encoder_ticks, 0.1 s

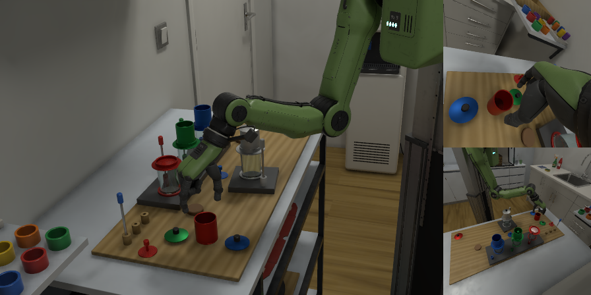R joints 15 -2 97 -76 -3, 563 -137 105, -1 0 -100, 100 5 -1, 46, tips 15 5 124, 15 88 125, 6 43 74, -10 40 66. Torso joints 845. Base. Camera 959 793 709, -40 -81 -42, -88 47 -6
2223,2026,3156,1180,2011,46,15,5,124,15,88,125,6,43,74,-10,40,66,845,0,0,2048

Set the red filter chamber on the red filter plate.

2222,2008,3138,1197,1982,45,15,5,124,15,89,125,6,43,74,-10,40,66,845,0,0,2048
